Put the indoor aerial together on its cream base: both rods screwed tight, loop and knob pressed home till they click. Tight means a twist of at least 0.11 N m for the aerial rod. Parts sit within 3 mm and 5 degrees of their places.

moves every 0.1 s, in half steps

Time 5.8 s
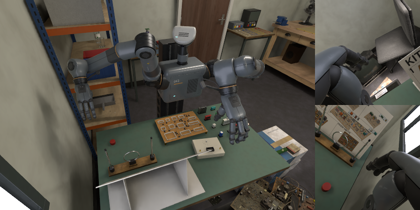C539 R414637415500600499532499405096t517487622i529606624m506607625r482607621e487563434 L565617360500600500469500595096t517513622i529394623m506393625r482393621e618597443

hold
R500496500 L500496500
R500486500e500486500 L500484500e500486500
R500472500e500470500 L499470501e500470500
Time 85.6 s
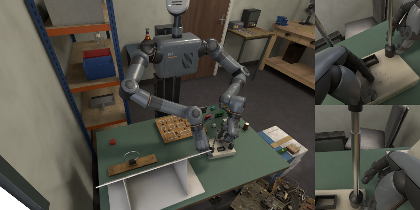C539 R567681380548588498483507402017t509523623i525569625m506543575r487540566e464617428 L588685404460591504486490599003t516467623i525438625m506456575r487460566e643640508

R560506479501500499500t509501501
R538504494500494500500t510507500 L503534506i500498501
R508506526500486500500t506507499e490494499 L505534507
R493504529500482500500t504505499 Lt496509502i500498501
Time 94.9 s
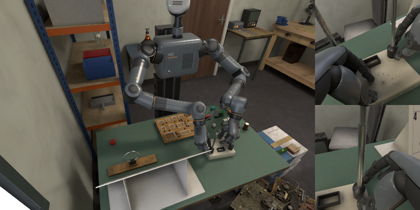C539 R566681385546588488463507407016t517524623i526570625m506544567r487541560e465623429 L589685402458591503488491599006t517470624i525439625m506456575r487460566e643641508

R485500516500466500500t500498501i500500501m500500506r500499505e455480505
R493500520500470500500i500498500m500499505r500500504e465486506
R495500520500478497500t500501500m500499504e476490505 Lt500499500i500500499
R498502514501486499500 Lt500500501
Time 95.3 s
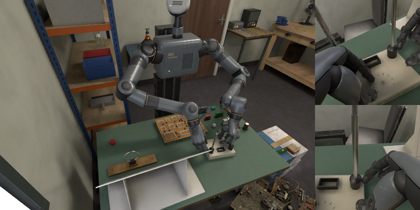C539 R563682389548588499485507401018t517522624i526570625m506544574r487541566e457619431 L589685402458591503488491599003t517467623i525439625m506456575r487460566e643641508

R499500507500494500500
L500502500
Lt499502500
Li500500501
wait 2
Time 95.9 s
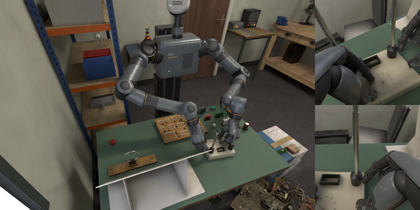C539 R563682390548588500487507401017t517523623i526570625m506544575r487541566e456619431 L589685402458591503487491599003t517467623i525439625m506456575r487460566e643641508

hold
Lt499502501
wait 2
Lt499503500
Ri500499500 L499504501
L499512504503494500500
L498520509504490498500
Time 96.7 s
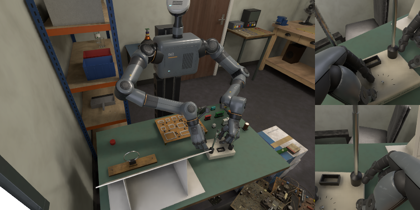C539 R563681390548588500487507401017t517523623i526569625m506544575r487541566e456619431 L589685402458591502485491598003t517467623i525439625m506456575r487460566e643641509

L498528511506490497500t499503501
R501500490500502500500i500501500 L496536513507490498500
R500502452500506500500i500501500 Li500501499
R506504425501508501500 Lt500505502
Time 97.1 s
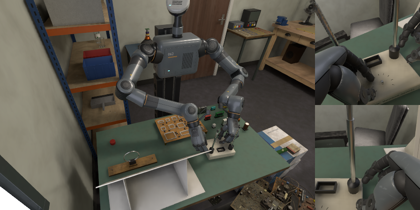C539 R563681384548588498484507401017t517523623i526570625m506544575r487541566e457619430 L588685403459591499480491598002t516465622i525437625m506456575r487460566e642643509

R530506452503506500500 L498538509t501507502i500503499
R553502486e549506488
R557500487e552502488 Lt501508502i500504499
R551500482t507503501 Lt501509502
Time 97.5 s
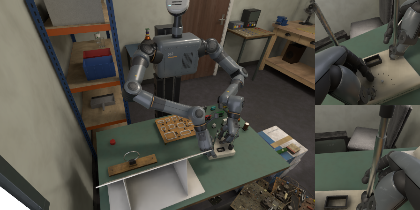C539 R572681379548588498483508402022t515519624i526570625m506544575r487541566e467620428 L588685403459591500480491597002t516465623i525437625m506456575r487460566e642643509

R525502520t506506500
R500502562t504505500 Lt501510503i500505500
R474502544t501502500
R454500512t499500500e456488506 Lt501510503
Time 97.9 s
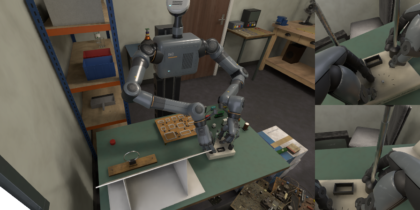C539 R571681387549587498483507402018t519524624i526573626m506544575r487541566e465622429 L589685403459591500480491598001t517466623i525439625m506456575r487460566e642643509

R444504508t498499500 Li500504499
R444504523i499494499 Lt500511502
R469502523i499490499 Lt499511502
Ri499492499 Li500501499
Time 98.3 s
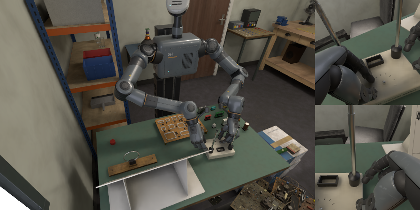C539 R562681391549587498483507402016t517523624i525569625m506544575r487541566e456620431 L589685403459591500479491597001t518466624i525441625m506456575r487460566e642643509

Ri500499500
Lt498512502
Ri500502500 Lt497513502
Lt496514502i500499500
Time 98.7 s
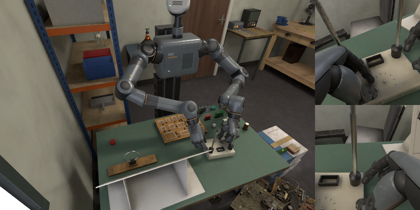C539 R562681391548588498483508402017t517523624i526569625m506544575r487541566e456620431 L589685403459591501479490597000t519466623i525441624m506456575r487460566e642643509

R497504494i500501500 Lt496514502
R497504494 Lt496515502i500499501
Lt495515502i500498501
Lt495516502
hold
Lt494516502i500496501
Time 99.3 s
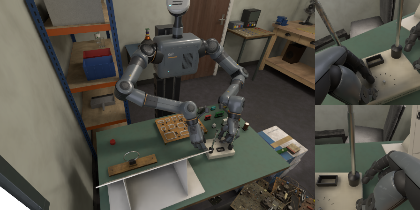C539 R562682390548588498483508402017t517523624i526569625m506544575r487541566e456620431 L589685403459591501479490597001t519467623i524442624m506456575r487460566e642643509

R501502484500496500500t500498500i500502500
R501504460500490500500 Li500495502
R506504454500486500500 Lt493517503i500495502
R515502468500482500500e510486492 Li500494502
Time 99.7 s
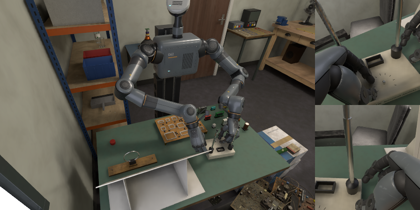C539 R562682385548588501489507401019t517522624i526571625m506544575r487541566e456619431 L589685403459591500479490597001t518467623i524442624m506456575r487460566e642643509

R520502483500482500500e512488492
R521502492500482500500e508488494 Lt494518502i501494501
R520504496500482500500
R517502496500482500500 Lt494519502
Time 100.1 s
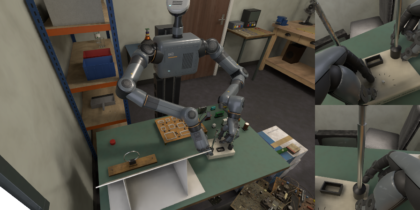C539 R567682383547588508503507400020t517521624i526571625m506544575r487541566e459616429 L589685403459591501479490597001t517466623i525440625m506456575r487460566e642643509

R511504497501482499500 Lt494520502
R506504497501482499500
R501502496500486500500 Lt494520502
Lt494521502
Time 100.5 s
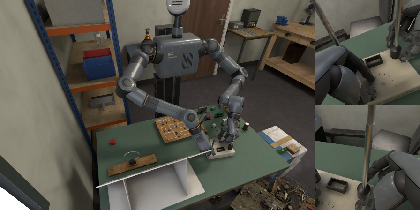C539 R568682383546588514516507401020t517521624i526571625m506544575r487541566e459614429 L589685403459591501479490597002t517466623i525439625m506456575r487460566e642643509

R501502496500498500500
Lt494521502
Li500495502
Lt494522502
R503502497
R506502500
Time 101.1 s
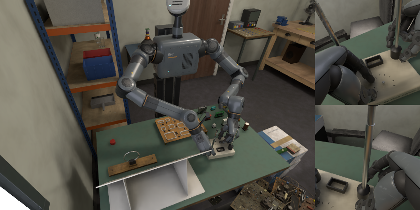C539 R568682383546588514516507402020t517521624i526571625m506544575r487541566e459614429 L589685403459591500479490597002t517467623i525441625m506456575r487460566e642643509

Li501493501
hold
Lt495521502
hold
Rt500504500i500497500
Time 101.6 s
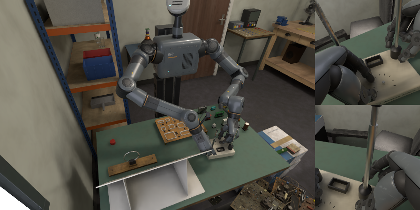C539 R568682383546588514517507402020t517521624i526571625m506544575r487541566e459614428 L589685403459591500479490597003t517467623i525439625m506456575r487460566e642643509

R500506497t500506500i499492500
R498508496t500506500i499490500
Rt500505500i500495500 Lt495522502
R501502499500502500500t500504500i500500499
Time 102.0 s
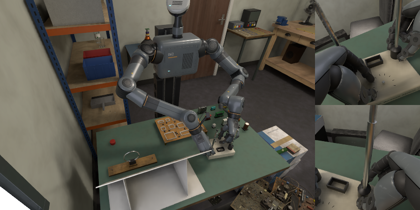C539 R568683383546588514516507402011t517527624i525565625m506544575r487541566e459615429 L589685403459591501479490597003t517467623i525439625m506456575r487460566e642643509

R501502499500504500500t501513496i499486495m500500499r500500499
R500504497500506500500t503525490i498473488m500500497r500500497
R500502497500510500500t504530488i497467485
R499502499501514501500t503523492i498475490m500500497r500500497
